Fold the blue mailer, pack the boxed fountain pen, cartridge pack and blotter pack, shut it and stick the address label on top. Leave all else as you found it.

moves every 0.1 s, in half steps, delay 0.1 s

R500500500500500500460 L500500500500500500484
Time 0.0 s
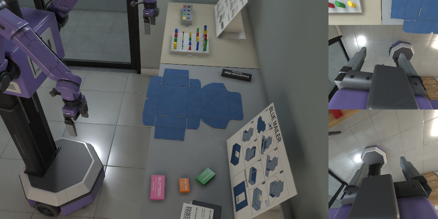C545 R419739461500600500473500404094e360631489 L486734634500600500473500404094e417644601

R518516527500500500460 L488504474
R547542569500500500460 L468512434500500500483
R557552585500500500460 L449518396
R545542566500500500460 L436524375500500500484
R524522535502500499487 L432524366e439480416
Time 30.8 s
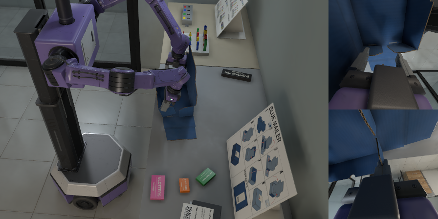C545 R503779524468595500499500400005e464691474 L518775584491600500401491512078e473670628

L497514500499490486500
hold
hold
hold
L501506502
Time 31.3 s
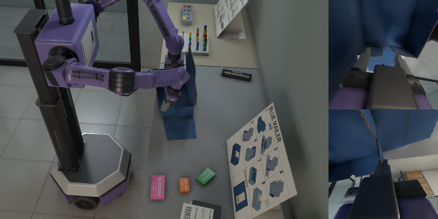C545 R503779524469595500499500400005e464691474 L518777583501600500400501503071e471666625

hold
hold
R502522503500498503500 L500504500499498508503
R508522504500496503500 L496502498498498514500
R517520502500492503500 L496500498497498520500
R522520503501492502500 L499500498498498521500
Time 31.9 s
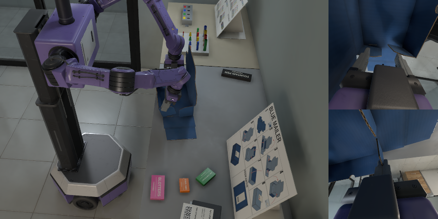C545 R504779524468595499502499400004e465691475 L517776583497600500400497502074e472667626

R524518502501490502500 L500500500
R527516500500492500500 L500502500498500511500
R529514498500492497500
R523514498
hold
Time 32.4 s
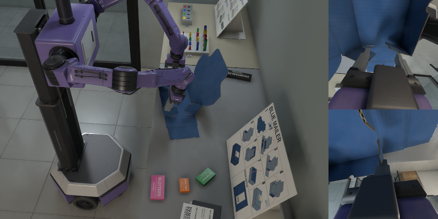C545 R508779525466594498507501400002e466694479 L517776583490600499401490502074e473669627

R508514497498498497500
hold
hold
hold
R505514496499500498500
L504504499
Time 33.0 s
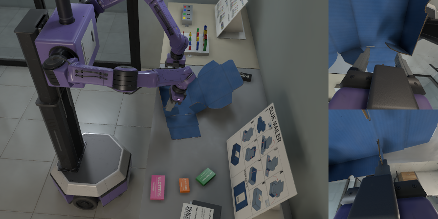C545 R509779525466594498508501400002e467694479 L517776583490599499401490502074e473669627

L506506498
L508506497
hold
hold
hold
R498506497501500492500 L504464499
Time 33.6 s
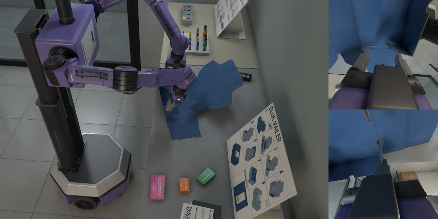C545 R509779525466594498508501400002e467694479 L517776583490599499401490502074e474670627

R490498497502500483500 L510428500502500499500e482462516
R479498498504504469500e472468436 L530418497500502490500
R466498498505508456500e461460422 L552434496500504483500
R451500502504514449500e452456416 L581462494498508471500
R441500505505518446500e450452427 L604478494499510463489
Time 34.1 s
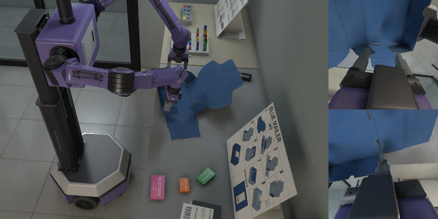C545 R506779524483599500506501400002e463690472 L522765582495600499400495503074e471665628

R433502511503524450500e457452447 L618486494497510457500
R432502516503526458500 L625490493498510454474
R437502520502528466500 L630488492497512452500
R446502518500526477500 L624490492498512454500
R459502516500522487500 L591492494498508464500
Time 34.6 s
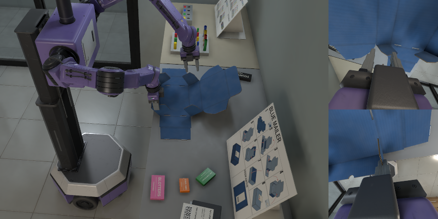C545 R493779527516599502489503401002e455679462 L547762581525597497404525510046e473668624

R473502510501516494526 L555494496
R483502508
hold
L503500500
R507500500500500503500
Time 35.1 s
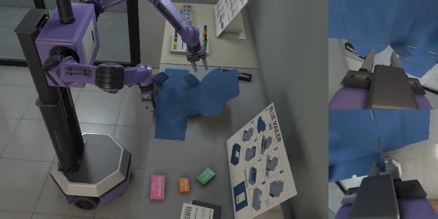C545 R490780528518598501482504402028e456678463 L553761580534594496407534512046e473669623

R544498495498498514500e509516506
R583496490498494524500e520530517
R605496493497492530500e530540530
R605498503499490528505
R591508534500494520500
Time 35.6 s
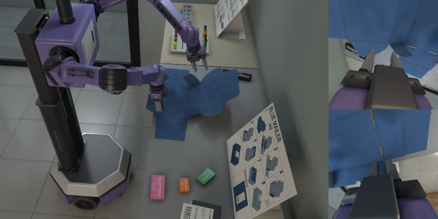C545 R501779527507600499485501401028e458681465 L554762580534594496407534512046e473669623

R574518565501496512529
R559532585
R549542591501500502523e540554593
R537552582
R527556570
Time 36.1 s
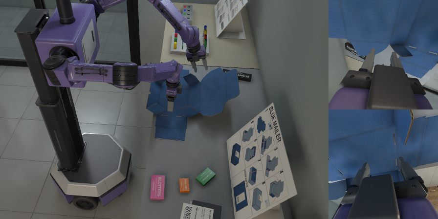C545 R514784539499600500487500401085e466689480 L553762581534594496407534512046e473669623

R517546545500500497500
hold
hold
hold
hold
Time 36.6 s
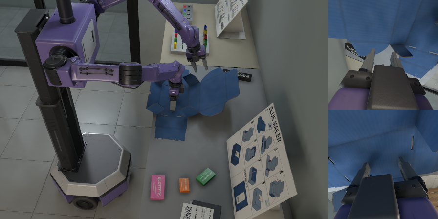C545 R517790547499600500487500401085e469696490 L554762581534594496407534512046e473669623

hold
hold
L498498501
L496498501
hold
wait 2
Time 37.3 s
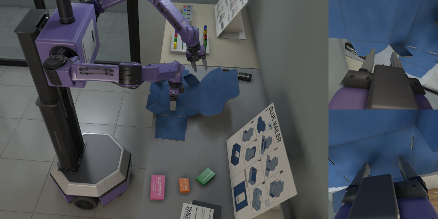C545 R517790547500600500487500401085e469696490 L553762581534594496407534512046e473668623

hold
R500508500500498500504 L499530506500498500466
R501516502500496500509 L498558511500496500500
R501522502 L490570513
R502524503500496500500 L484558512
R501518502 L475536506499498496500
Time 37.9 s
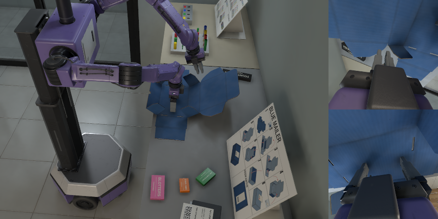C545 R517792547500600500488500401094e470697490 L553768582534594496407534510012e474671622

L471516504500498493500
L468504504500500493500
L464498505501500494500
L458498507500500497500
L452500506500500497500
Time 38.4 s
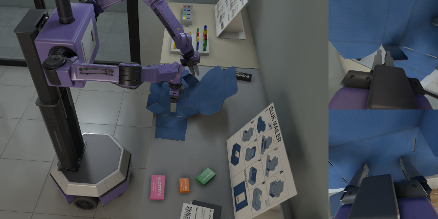C545 R518792547500600500489500401094e470698491 L547771583538593496408538510012e472667620

L452504506
L454508505
L456512505499500498500
L459514506
L464516505
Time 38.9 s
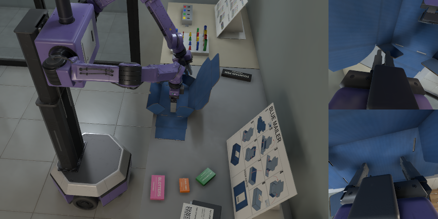C545 R518792547500600500489500401094e470698491 L538771584539592496409540510012e468660616

L468518504501500502500e490490480
L468522504504500515500e509508526
L466524505504500529503e526528568
L470524507507506540503
L477520510509518541521
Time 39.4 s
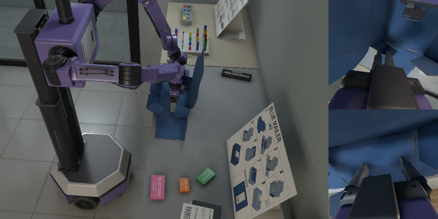C545 R518792547500600500489500401094e470698491 L530775585533594497406533510015e468660619

L480514513512544536500
L479508518514570529518
L479508526515588524500
L483510530513592520500
L488510527509570516500
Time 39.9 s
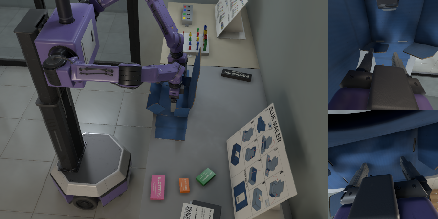C545 R518792547500600500489500401094e470698491 L525776587514599499409513539054e472667631

L488510517504542512500
hold
hold
hold
L498508501502502503500
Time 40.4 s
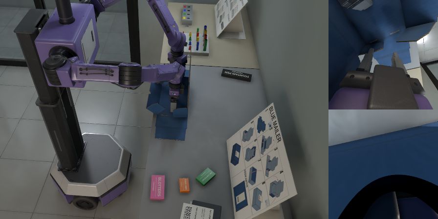C545 R518792547500600500489500401094e470698491 L524777590507600499424506565055e473671637

hold
L498506501
hold
R499508498
R491470494e497478482
R482428486500498500481e489448463
R477404472500498497500e482432443
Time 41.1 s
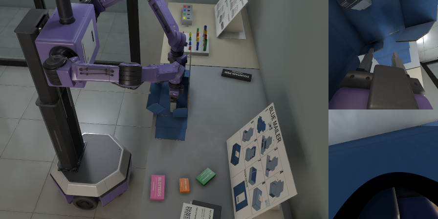C545 R517791546500600500489500401089e470697491 L523777590506600499425505566054e473671637

R476406455500498493487
R476434425498498484500
R477460400496500475487e454440402
R471482399497500470500e449450403
R463496415496500465493e452462416
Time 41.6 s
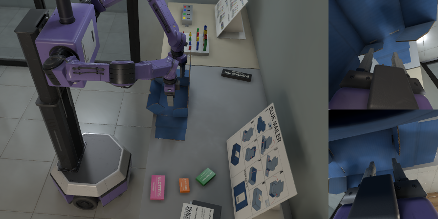C545 R513777534509600499490500401049e465684477 L523777590506600499425505566054e473671637

R446512448495500456500e462464446
R426524478492500446500e477472472
R409534499493500438500e494488495
R404534509495498436500e510512510
R427524513498498451500e515520516
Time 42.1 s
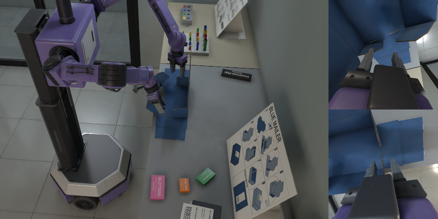C545 R500780526540591494489498401042e458678466 L523777590506600499425505566054e473670637

R457512513502498469460
R484502509502500486460
R495502504502500496478
R500502500
R502502499500500503500
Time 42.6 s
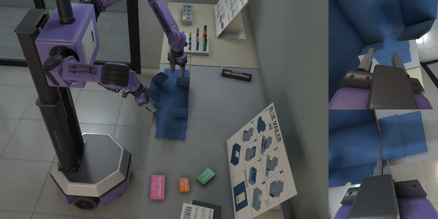C545 R493783527556583494490500400006e460681468 L523777590506600499425505566054e473670637

R506500498501500514500
R512500496501500532500
R521502494504500555500
R529504496505502574500e496488498
R533510498509502586500e507520500
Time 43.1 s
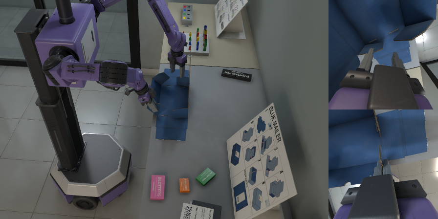C545 R495783527540591495490498401007e458678468 L523777591506600499425505566054e473671637

R537514499513502590500e522552509
R536518501513502588500e532572523
R530520503514500582500e539582538
R522520503511500564500
R515516504508500544500 L503508500
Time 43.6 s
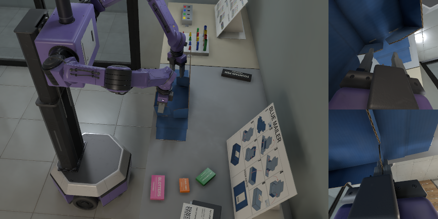C545 R500784526484599501490499401006e462685470 L523777590506600499425505566054e473670637

R510514503504500525500
hold
hold
hold
hold
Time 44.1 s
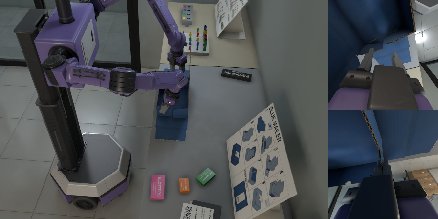C545 R502784526469595503490500400006e465692475 L523777590506600499425505566054e473670637

hold
L493502498502482516500
L484498492504464529514
L480496480505438534500e512518466
L482498469506422528500e511512454
L485502464506414515500e504498449
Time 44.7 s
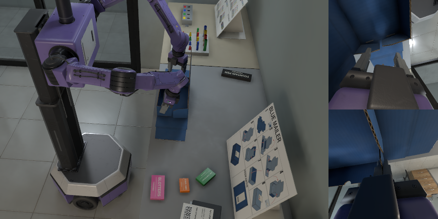C545 R502784526468595503490500400006e465692475 L521776589494600501414495550068e474672635

L488506464508418504500e499486448
L492510473504440489500
L495514484501466482493
L497512492498486481500
hold
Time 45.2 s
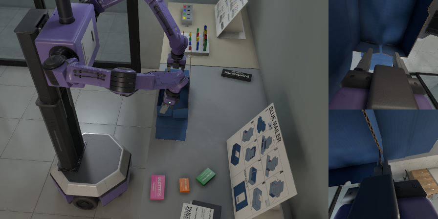C545 R502784526468595503490500400006e465692475 L519776584497600501401497510061e473669627

hold
hold
hold
hold
R501508502499500498520
hold
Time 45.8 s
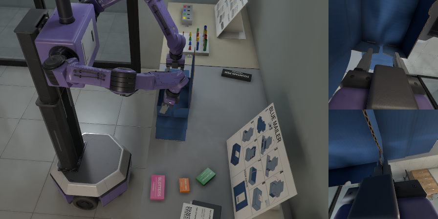C545 R502785526468595503490500400017e465692475 L519776583500600500400500510061e472666626

hold
hold
R498474497
R492430496
R490404483500502497500e473438465
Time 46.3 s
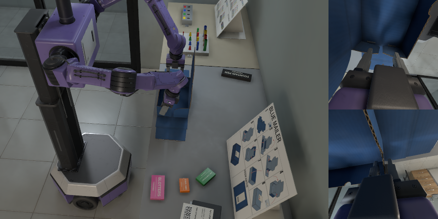C545 R501782526469595503490500400026e465690474 L519776583500600500400500510061e472666626

R490408467501502494500e467442452
R496438435498504487493e455456434
R506470395496504478500e442470413
R518500364496506471484e435488404
R532526350496508468500e435506407
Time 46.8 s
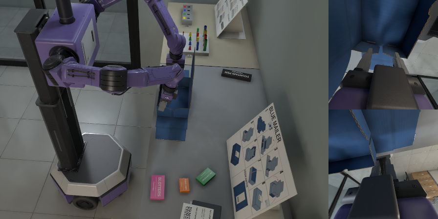C545 R501770516477597502488500401006e458682465 L519776583500600500400500510061e472666626

R542546353496508468495e443522421
R549558363496506471500e452532436
R544568382495504476500e468540454
R532580406497504482500
R519586436
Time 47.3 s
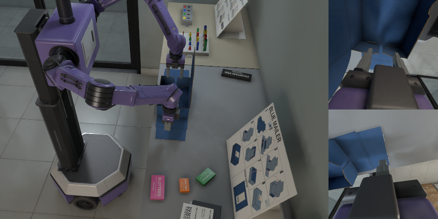C545 R508779490496600501484500401000e448685450 L519776583500600500400500510061e472666626

R509586463498502494500
R505568484
R502544493
hold
hold
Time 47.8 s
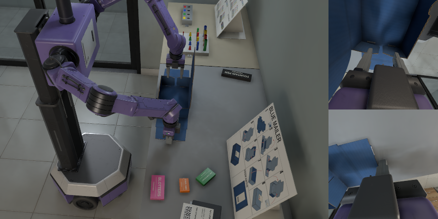C545 R510793483499600500483500401000e448692449 L519776583500600500400500510061e472666626

hold
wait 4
R504502502
hold
hold
hold
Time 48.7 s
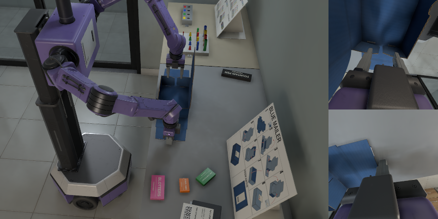C545 R510793483500600500483500401000e449692450 L519776583500600500400500510061e472666626

hold
R501500512
R502498519501500504500
R502496519502500523500e528516527
R503492510507500545500
R500490507511500564500
R500486507513498570500
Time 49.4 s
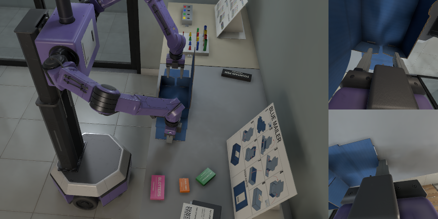C545 R510793485491600501483499402000e452694453 L519776583500600500400500509061e472666626

R500482510511484554500
R498478511508472527500
R500474513512472489500
R502468513520484457500e441462419
R506462518536498435500e399468376
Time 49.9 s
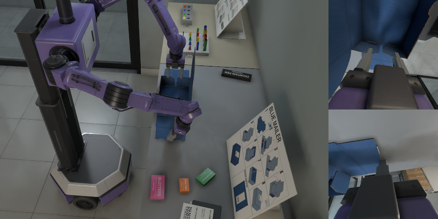C545 R510789487462592504493501400000e460699463 L519776583500600500400500509061e472666626

R509456528551508429500
R511446537559514443500
R509440546562516463520
R510438543557516482500
R507446540551514491531
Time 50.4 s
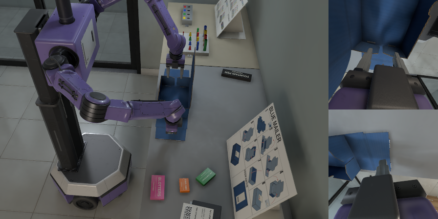C545 R511781492499595532496532405009e441696443 L519776583500600500400500510061e472666626

R507452540542510496500
R505458546533506498520
R506462558522502499500
R509468568513500500520e514502509
R508478577506500501500
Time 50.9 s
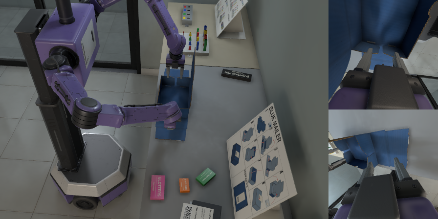C545 R512772500506582556492557418060e436698439 L519776583500600500400500510061e472666626

R510488583
R510498593
R512506602500500500496
R510526600497500500500
R510542593490500500500
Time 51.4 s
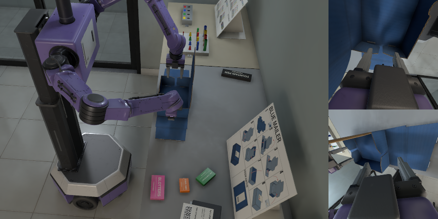C545 R514769516505581558492559419076e443697444 L519776583500600500400500510061e472666626

R507550572478500501500
R505550554467500502491e558478567
R504550529452500503500e558464577
R504552512442502503490e559460588
R504552499436504495500
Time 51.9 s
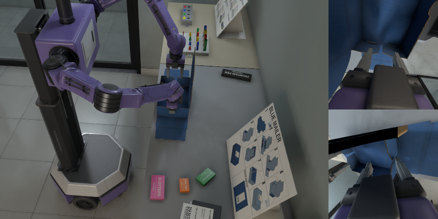C545 R515778530503590543491543410057e456692459 L519776583500600500400500509061e472666626

R506552491436506481490 L499512498
R508546484441508465500 L500510493
R511538482448508451490e524428595 L498508487
R512524479459506443500e513432583 L498508484
R509512478469502443491 L498504487500496500500
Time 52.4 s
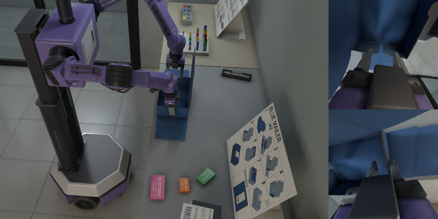C545 R516787529517598508490509401037e463683474 L519776583500600500400500509061e472666626

R506500481480500450500 L499482498500488500500
R501496484487498462488 L499462516500476500492
R499496488492500476500 L497458540500452500500
R497496490495500486484 L497468562500430500472
R497498492496500495500 L495484576500414500500
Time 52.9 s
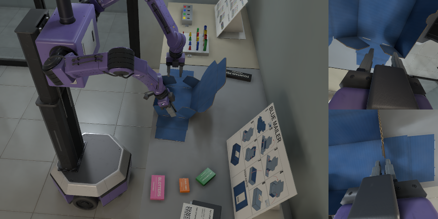C545 R517788525547588493490497401007e463675483 L518771585500600500400500495039e469661627

L498496584500408500481
L501504584500406500500
L505512586500404500488
L511520584502404499500
L517528585502404499500
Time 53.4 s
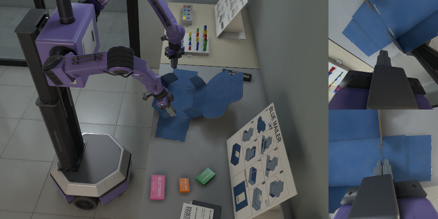C545 R517788524548588492490496401006e463675483 L518771599500600500417500444000e466657629

L521534584500404500500
L524538585500404500500e514522509
L524540585500404500500e518528511
L523538580500408500500
L517528560500432500500
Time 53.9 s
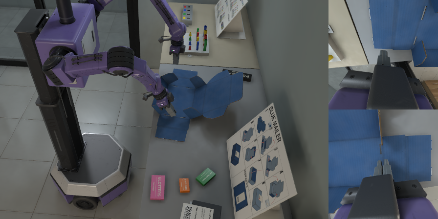C545 R516788524547588492490496401006e463675483 L522777615500600500467500405000e468660630

hold
hold
L501502504
L501500502502498499500
L500500500
